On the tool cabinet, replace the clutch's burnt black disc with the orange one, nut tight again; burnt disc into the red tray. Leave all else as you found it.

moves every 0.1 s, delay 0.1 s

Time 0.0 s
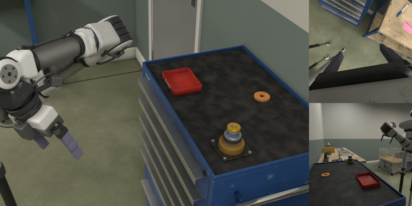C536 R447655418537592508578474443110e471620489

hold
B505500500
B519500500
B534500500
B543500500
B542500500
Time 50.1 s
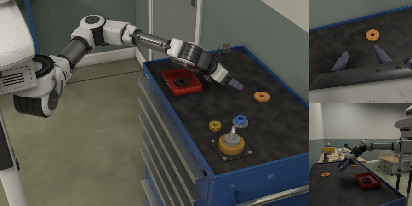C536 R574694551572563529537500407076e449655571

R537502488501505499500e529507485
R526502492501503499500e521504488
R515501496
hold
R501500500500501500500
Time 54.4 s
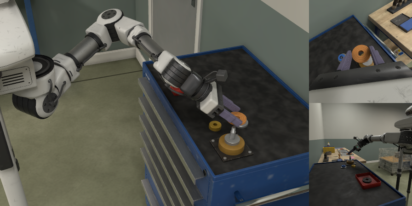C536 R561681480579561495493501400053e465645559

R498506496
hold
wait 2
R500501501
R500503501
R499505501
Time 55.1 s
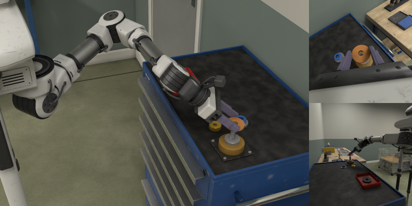C536 R560683479579562494493500400053e466646559

R499506500
R500506500
R500506500
R500506500
R500506500
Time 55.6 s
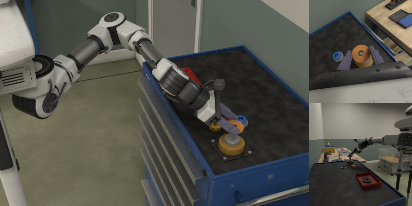C536 R560686479579562494493500400053e466648559

R500505500
R500505500
R500506500
R500506499
R500506500
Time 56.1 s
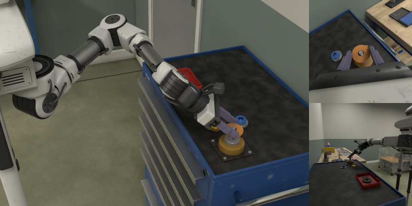C536 R560689479579562494493500400053e467649559

R500506500
R500506500
R500506500
R500505500
R500505500
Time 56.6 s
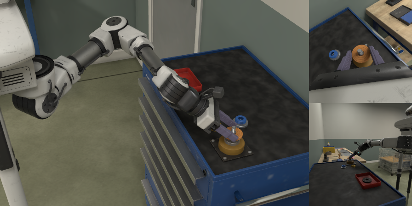C536 R560692479579562495493500400053e467651559

R500506500
R500506500
R500505500
hold
hold
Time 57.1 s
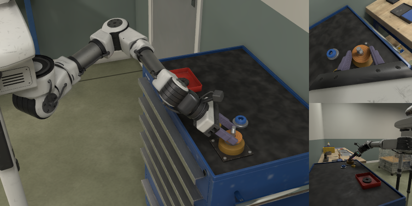C536 R560695479579562495493500400053e468653560

R500500500500500500514
hold
hold
hold
hold
hold
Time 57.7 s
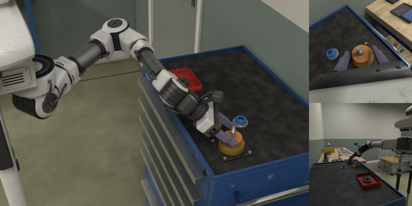C536 R560695479579562495493500400067e468653560

R500498500
R500490501
R501481503500499500500
R503471513500496500500
R506467525500494501504
R510481542500492502500
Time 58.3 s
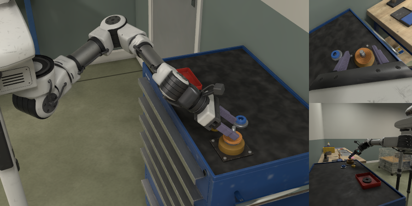C536 R561688481579562496495500400067e466649560

R513501553500491502500e481500513
R513519553500491502500e484508513
R510526544500492501500
R506525528500495501500
R503520514500497500500
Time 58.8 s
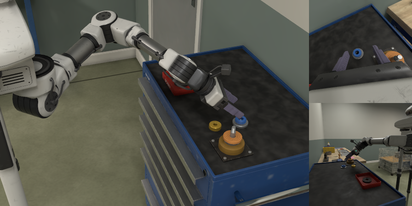C536 R566689505576564508510500400071e458649565

R501511505
hold
hold
hold
R503506500
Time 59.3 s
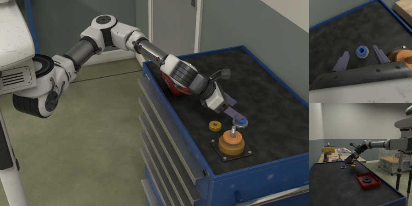C536 R567695509576564510513500401071e457653566

R506512501
R509518501
R511520501
R510519501
R507514501
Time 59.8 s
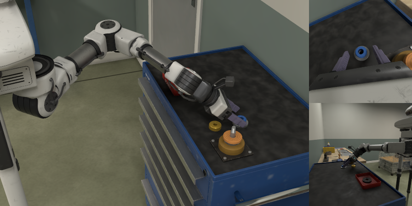C536 R571702509576564510513500401071e460657566

R503508500
hold
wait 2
R500499500500500500460
R500500500500500500460
R500500500500500500460
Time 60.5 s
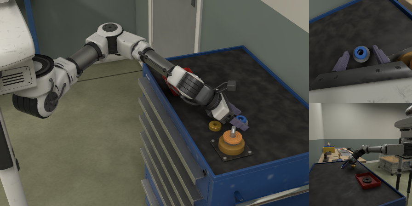C536 R572705509576564510513500401071e461660565

R500500500500500500460
R500500500500500500460
R500500500500500500490
R500495500500500500490
R499486499500501500490
R497474491500503500500
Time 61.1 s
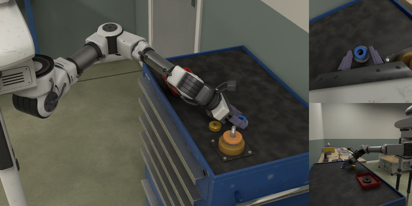C536 R572705509576564510513500401050e461659565

R492463479500505500500
R487460466500507500500
R483462457500509500500e504474491
R481468452500509500500
R481476452500508500500
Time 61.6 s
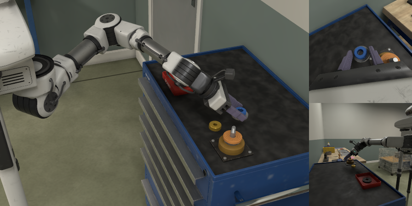C536 R567687496576564502502500400050e462649563

R484488460500506500500
R490501474500504500500
R495506487
hold
R499501499
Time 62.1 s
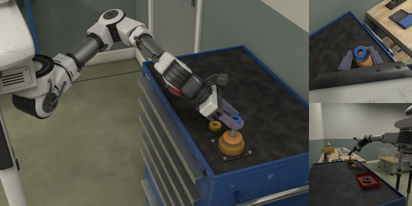C536 R560682479576564495493500400050e467645558

hold
hold
R500501500
R500503500
R500504500
R500505500
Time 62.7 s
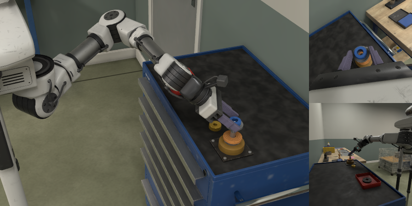C536 R560683479576565495493500400050e467645558

R500505500
R499505500
R499504500
R500504500
R500505500
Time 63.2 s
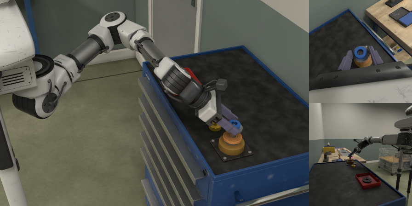C536 R560686479576564495493500400050e467647558

R500505500
R500505500
R500505500
R500505500
R499504500
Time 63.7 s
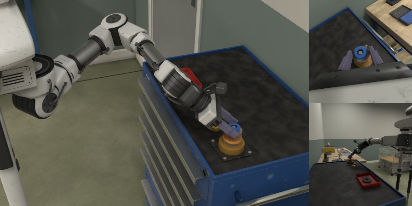C536 R560689479576565495493500400050e468648559

R499504500
R500505500
R500505500
R500505500
R500504500
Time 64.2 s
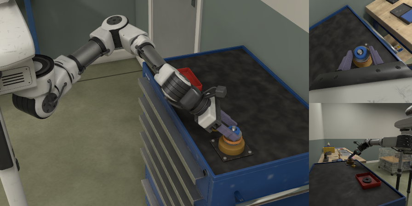C536 R560692479576565495493500400050e468650559

hold
hold
R500501500500500500512
hold
hold
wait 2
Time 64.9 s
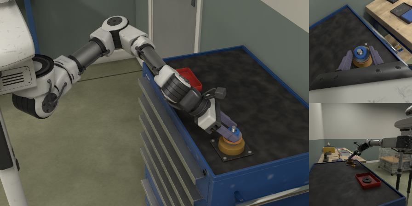C536 R560693479576564495493500400058e468651559

hold
R500495500
R500487500e497490500
R498481502494495503500e497489499
R494480504485486508500
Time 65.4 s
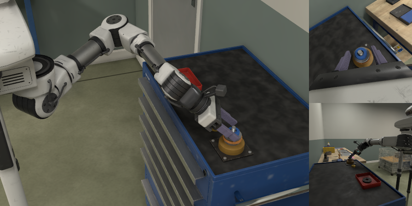C536 R560690478576564495493499400062e468649559

R492484507476476512500
R491491511472469514500
R491497514470465516500e502511501
R492502515471463516500e502508500
R494505515473461516493
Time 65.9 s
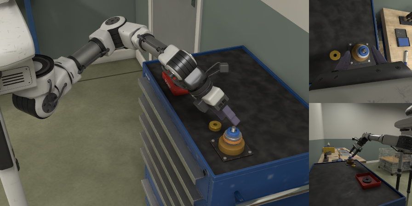C536 R555684484561579496546460421062e468651559

R495506514476460516500
R495508513478458516500e507507496
R495508513480457515500e506504496
R495508513482456515500e505501496
R495509513484455515500e506501495
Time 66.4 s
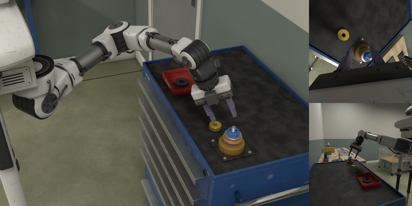C536 R552688491539592498592461495055e470655558

R495509513486454515500e506500495
R496509513489454514500e507500494
R496510514491453514500e507500494
R495511515494452514500e507501494
R496511514496456513500e505499495
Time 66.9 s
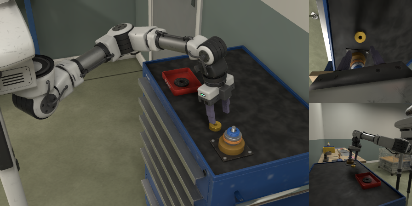C536 R550693498514599499567491574055e473655555

R497510513498463511500e505499495
R498507510500474508500
R499503505500488504500
hold
hold
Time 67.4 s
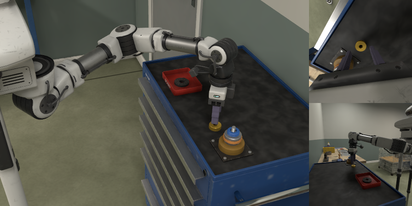C536 R549696503499600500526500597055e476655553

hold
R500506500
R499512500
R499518500
R500521501
R500518501
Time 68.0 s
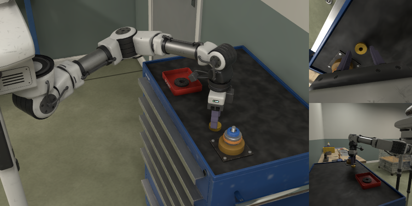C536 R548702503500600500526500596055e475658554

R500514501
R500507500
hold
hold
R500500500500500499460
R500500500500500500460e498495501
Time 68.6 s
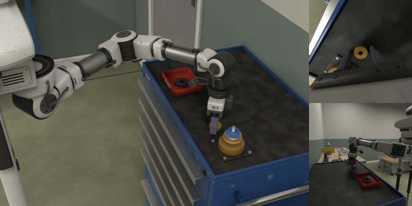C536 R548707503500600500527500596055e475661555

R500500500500500500460e498496501
hold
R500500500500500500460
R500500500500500500463
R500499500500498500500
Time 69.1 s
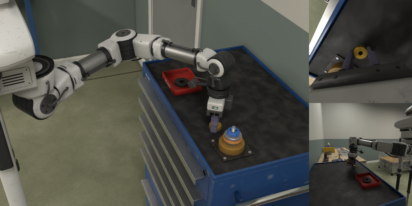C536 R548707503500600500527500596037e475660555

R501491498500492500500
R502482495500484500500
R504475489500471500500
R506473484500458500500e510480486
R507474481500452500500e511479484
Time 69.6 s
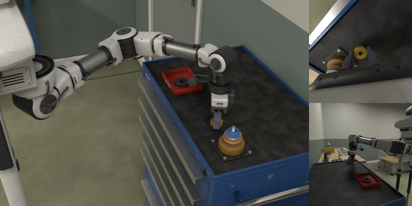C536 R549701501500600500502500600037e477657553

R507476481500450499500e510481484
R507479482500450499500e509482484
R507480482499450500500e509482483
R508480481499450500500e509483482
R508481479500450499500e510484480
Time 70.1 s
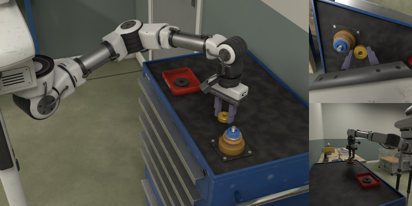C536 R553688491500600500423500564037e482647544

R509484475500450499500e510485478
R510488474500452499500e511486476
R507500481500464500500
R504510489500477500500
R502510496499488499500
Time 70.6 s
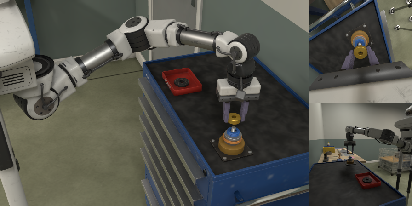C536 R557682479500600500401500486037e487640533

hold
R499500501
hold
hold
R500501499
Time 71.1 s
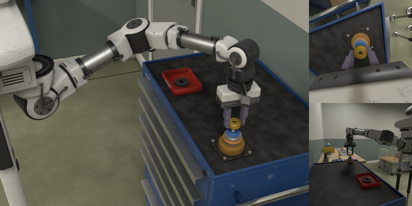C536 R558685478501600500403500476037e487642534

R499503499
R499505499
R500505500
R500505500
R500505500500500501500
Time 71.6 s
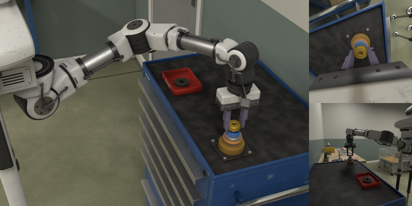C536 R558687478501600500403501476037e487642534

hold
R499502500
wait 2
R499502500501523500500e501502500
R499502500501545501500
R499502500501555501500e502507500
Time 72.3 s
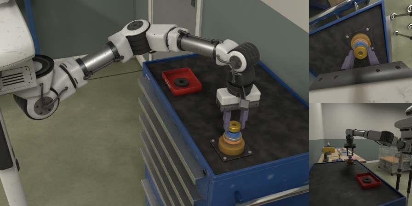C536 R558687478500600500401500487037e488643534

R500502500501557501500
R500502500501557501500e502507500
R500502500501557501500
R500502500501557501500e501505500
R501502500501557501500
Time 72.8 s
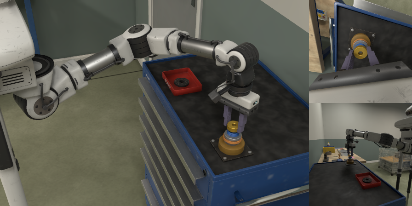C536 R557687478500600500437501577037e489647534

R501502500501557501500
R501501500501557500500e502505499
R501501500501557500500
R501501500501557500500
R501501499502557500500e502504498
